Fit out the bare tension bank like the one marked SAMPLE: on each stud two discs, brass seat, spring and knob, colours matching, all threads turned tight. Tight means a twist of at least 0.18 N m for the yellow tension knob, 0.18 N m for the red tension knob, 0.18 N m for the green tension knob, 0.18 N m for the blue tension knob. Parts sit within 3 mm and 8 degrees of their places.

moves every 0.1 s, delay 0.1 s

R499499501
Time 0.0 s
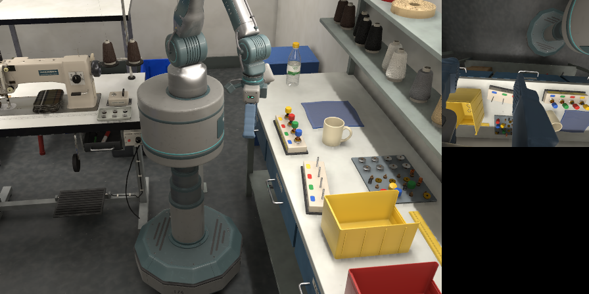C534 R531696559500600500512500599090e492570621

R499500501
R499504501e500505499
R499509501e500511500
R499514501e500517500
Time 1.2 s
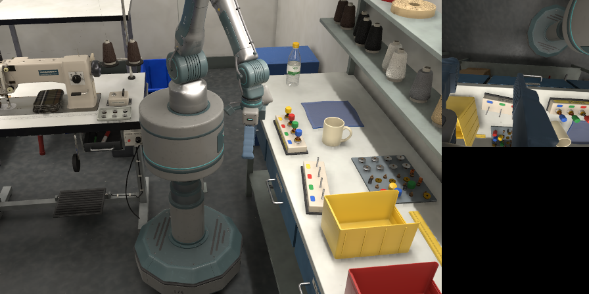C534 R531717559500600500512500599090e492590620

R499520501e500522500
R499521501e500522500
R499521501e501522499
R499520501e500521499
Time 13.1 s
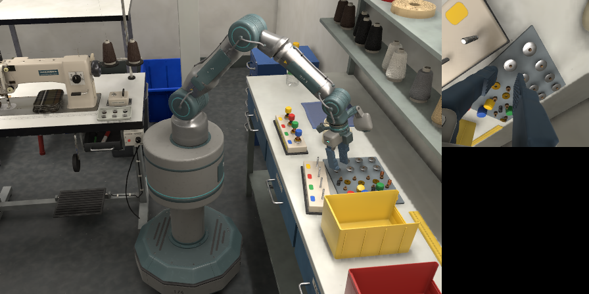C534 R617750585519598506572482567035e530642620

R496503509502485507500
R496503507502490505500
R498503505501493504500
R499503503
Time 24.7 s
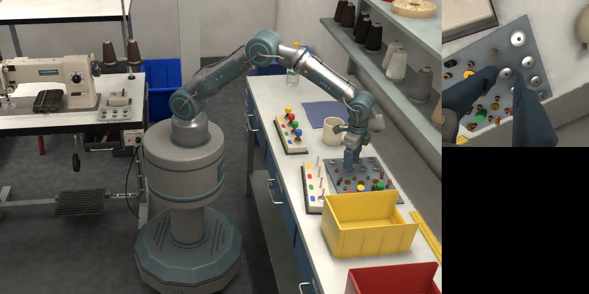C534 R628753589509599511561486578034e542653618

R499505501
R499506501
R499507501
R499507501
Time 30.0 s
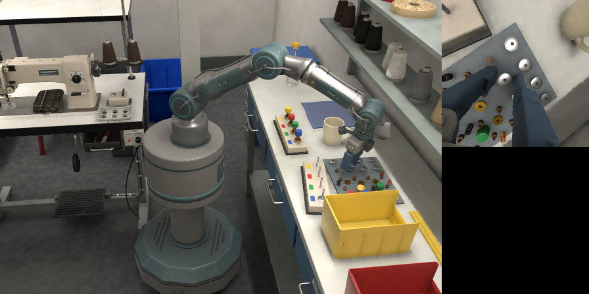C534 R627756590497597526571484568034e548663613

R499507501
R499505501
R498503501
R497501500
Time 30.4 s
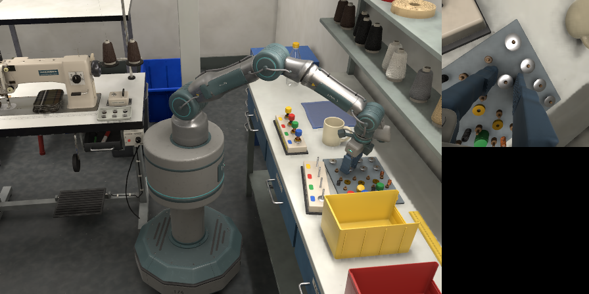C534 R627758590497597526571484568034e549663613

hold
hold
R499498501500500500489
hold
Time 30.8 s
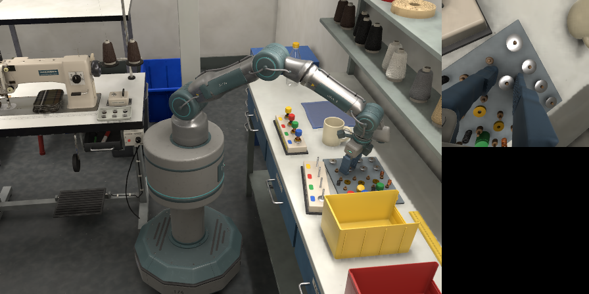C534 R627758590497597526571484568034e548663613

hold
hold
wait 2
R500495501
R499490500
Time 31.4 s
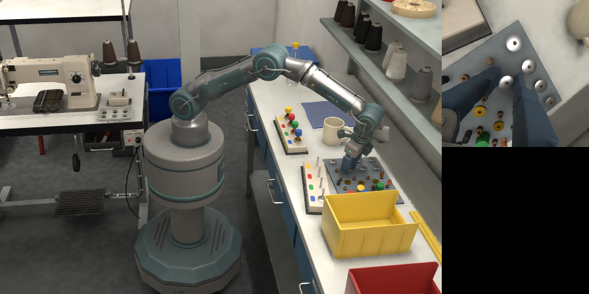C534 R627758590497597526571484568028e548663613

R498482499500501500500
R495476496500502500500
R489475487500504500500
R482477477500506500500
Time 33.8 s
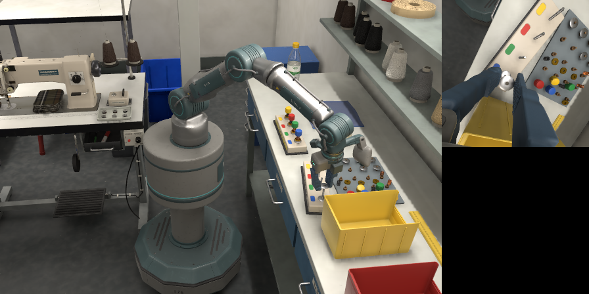C534 R594740541508597524594485531028e526655593

R500504502
R500505502
R499504501
R499503501
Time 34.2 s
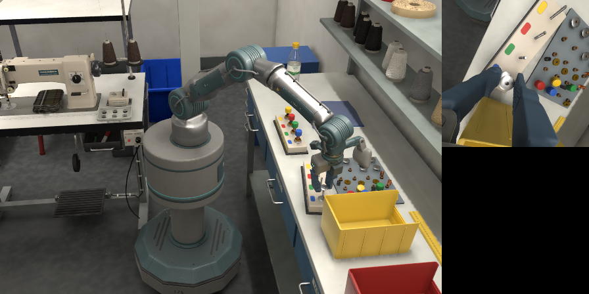C534 R594742541508597525594485531028e526656593

R499503501
hold
hold
hold
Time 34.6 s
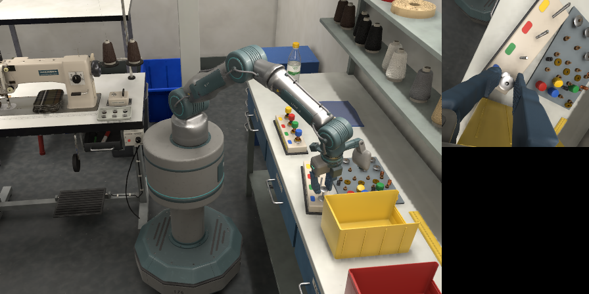C534 R594744541508597524594485531028e526656593

hold
R499502501
R499506501
R499512501
R500514501
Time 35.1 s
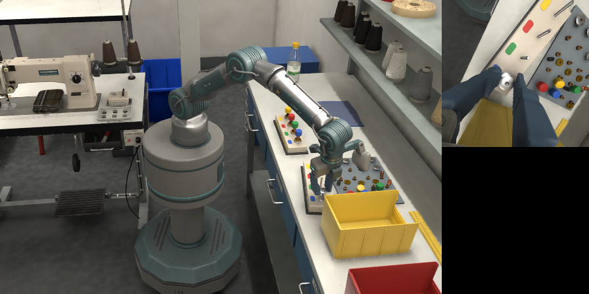C534 R594746541508597524594485531028e527657592

R499513501
R499508501500500499510
R499503501500500499507
R499500501
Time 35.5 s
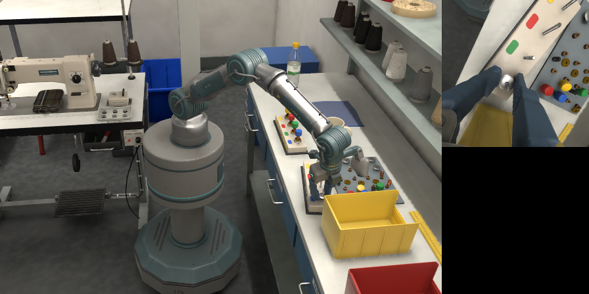C534 R594751541508597525594484531038e527658591

hold
hold
R500498501
R501498502
R501498502
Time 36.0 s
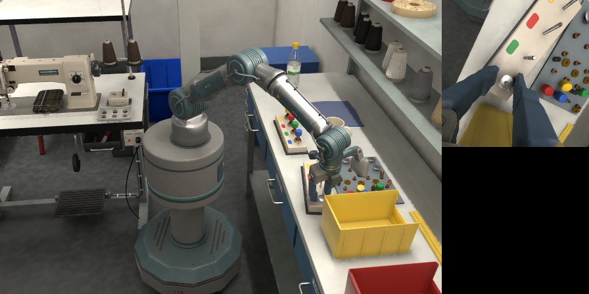C534 R594751541508597525594484531035e527658591

hold
hold
R499493501
R499487501
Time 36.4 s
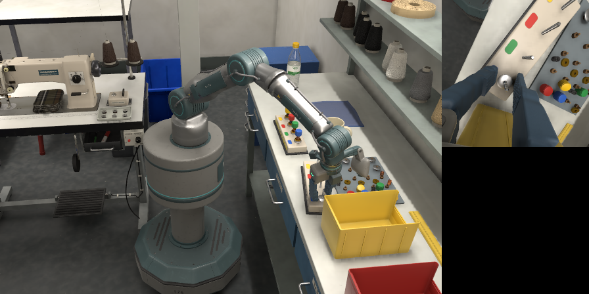C534 R594750541508597525594484531035e527658592

R499478501
R500473502
R503473506499503500500
R506479512498507500500
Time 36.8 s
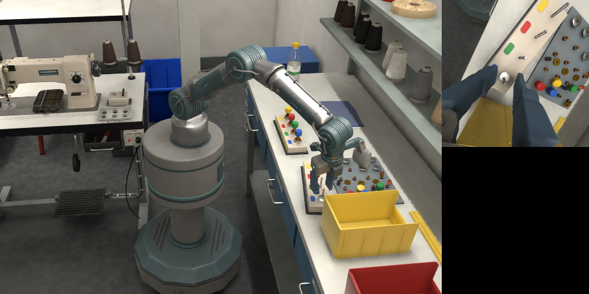C534 R595741542509597524594484530035e526655594

R512486523497513500500
R519490532496519500500
R524495541495525501500
R526500547494528501500
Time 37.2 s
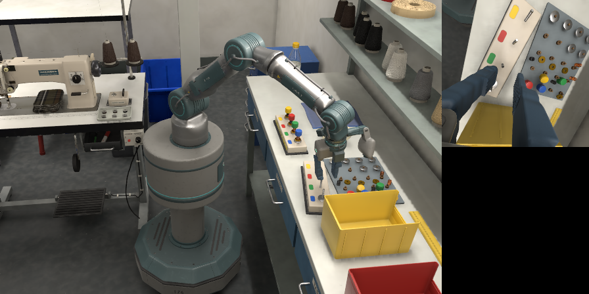C534 R602737554513598516599486505035e525647604

R524505549494529501500
R521507547495529501500
R517510545495528501500
R514513544495527501500
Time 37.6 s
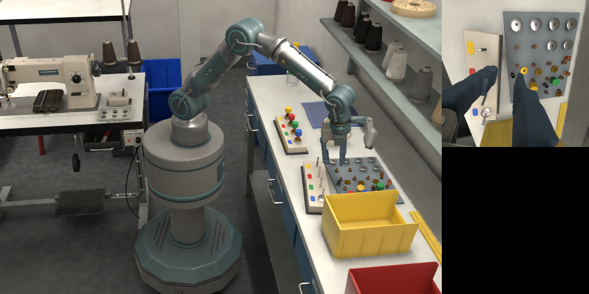C534 R611741574515599502593487465035e526641618

R510514542496526501500
R507516538497524501500
R504515531498520501500
R502514525498516501500
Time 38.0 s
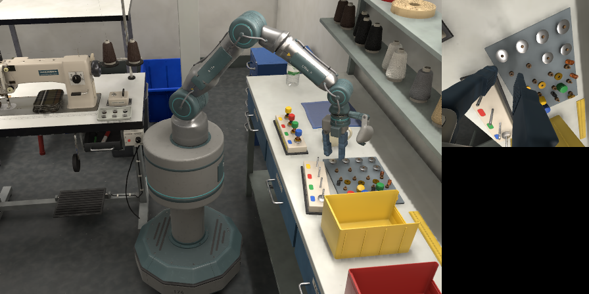C534 R615748589512599492576486437035e529639627

R500511517499511501500
R500509511499506501500
R499507505500503500500
R499505503
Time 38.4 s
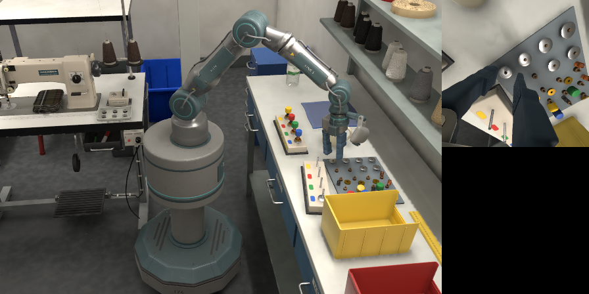C534 R615752595510599490569486429035e531640629

R499502501
hold
hold
hold
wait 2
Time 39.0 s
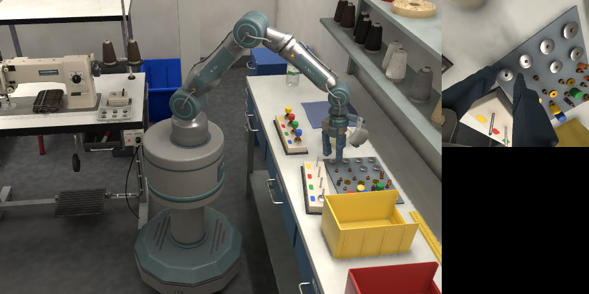C534 R615753595510599490568486428035e532640629

R499499501
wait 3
R499501500
R499503500
R499505500
R500506501
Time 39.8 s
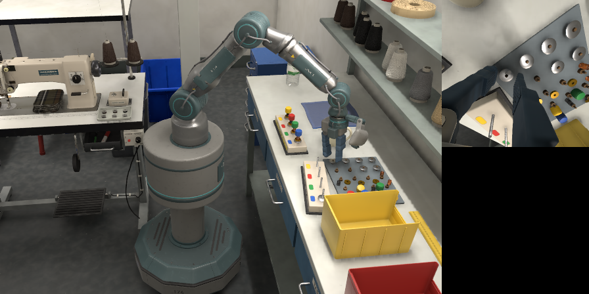C534 R615755595510599490569486429035e532641629

R500507501
R499507501
R499506500
R499505501
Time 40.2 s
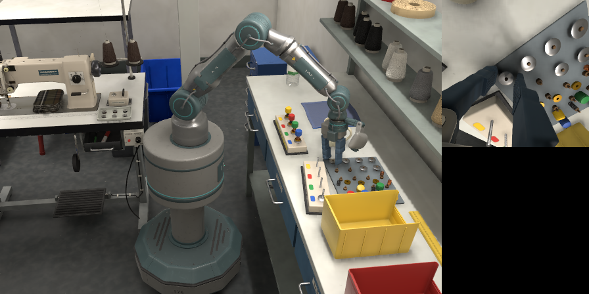C534 R615758595510599490569486429035e533642628

R498503502
R497501502
hold
R499499501
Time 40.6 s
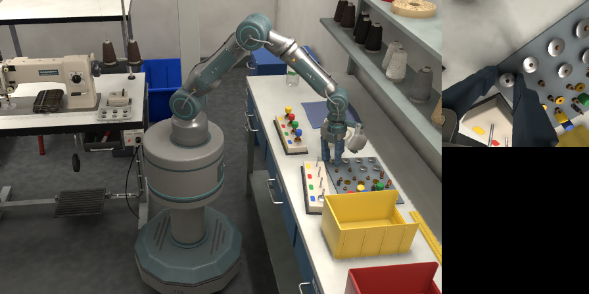C534 R615759595510599490568486428035e534642628

R499499501500500501488
hold
hold
hold
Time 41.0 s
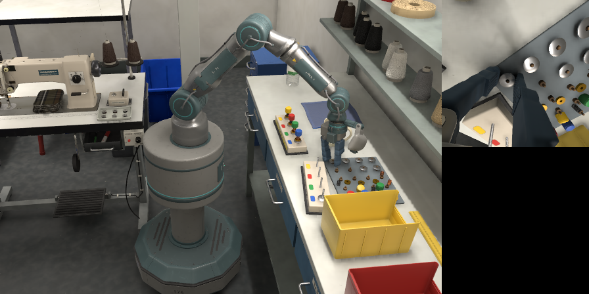C534 R614759595509599490569487428028e534643628

hold
hold
R500495501
R499491500
R499483499
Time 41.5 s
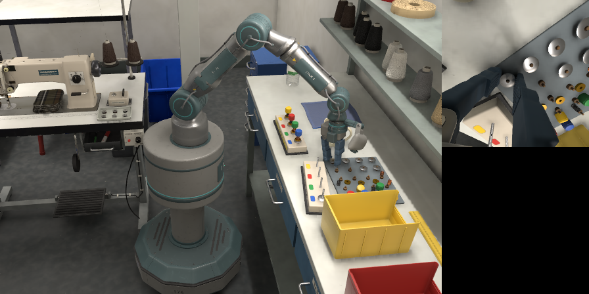C534 R615758595509599490569487429028e533642628

R498476497
R497472489
R494472480
R489474467500499500500
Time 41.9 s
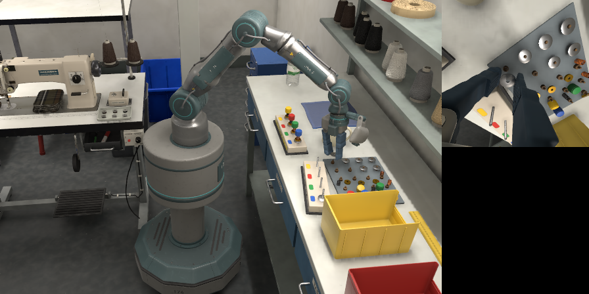C534 R613748590509599490569487428028e529639628

R485475457500498501500
R480479449500498501500
R476484447500498500500
R473489450499497500500
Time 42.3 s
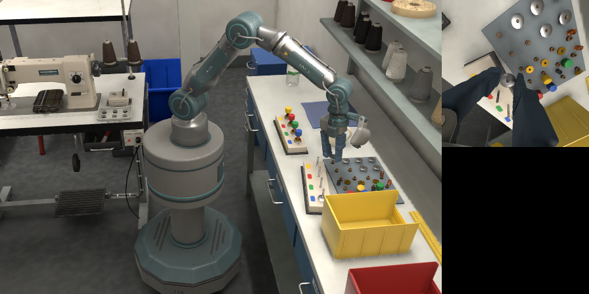C534 R606739570509599491571488431028e524639620

R473493455499497500500
R477497463499498500500
R482500472499498500500
R487503482
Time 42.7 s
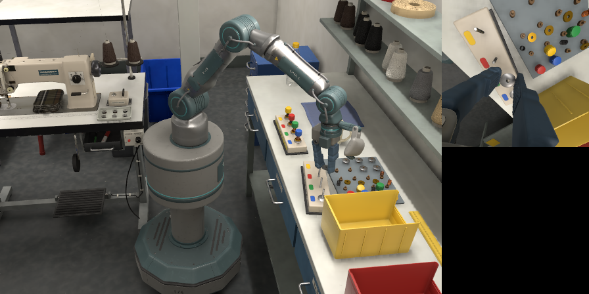C534 R597738553510599491573487433028e521639613

R492504490499499500500
R496504495
R498502499
R499501501
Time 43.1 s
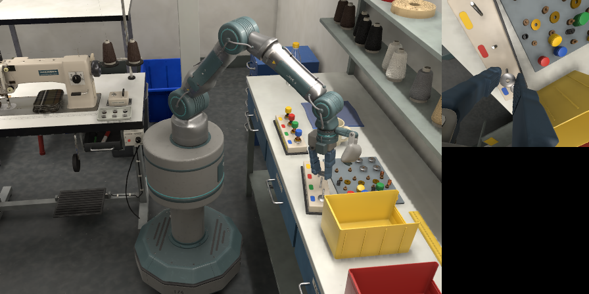C534 R595740550510599491574486434028e520640612

R499500501
hold
hold
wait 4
R499501501
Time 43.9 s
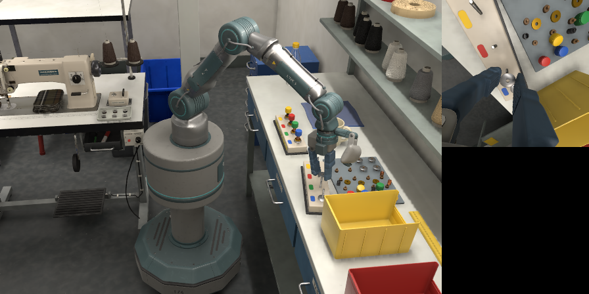C534 R595741550510599491574486434028e520640611

R500504501
R500505501
R500504501
R499503501
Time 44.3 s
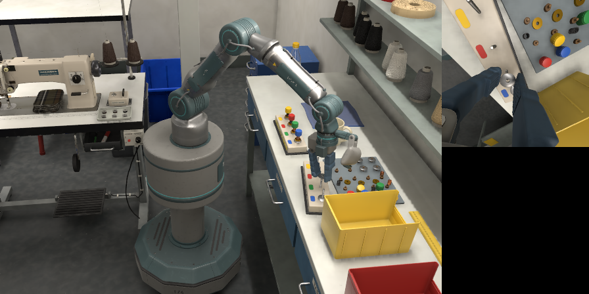C534 R595743550510599491574486434028e521640611

R499503501
hold
hold
hold
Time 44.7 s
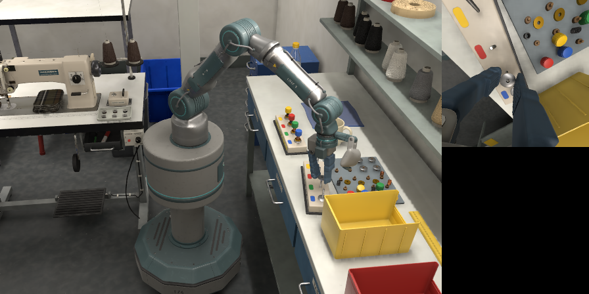C534 R595744550510599491574486434028e521641611

hold
R499502502
R499507501
R499513501
R499516501
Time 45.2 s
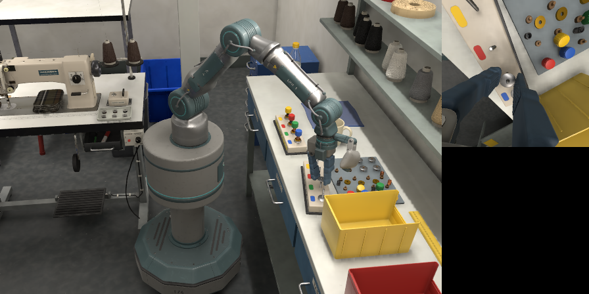C534 R595748550510599491574487434028e522642610

R500514501500500499500
R500510501500500499510
R499504501500500500506
hold
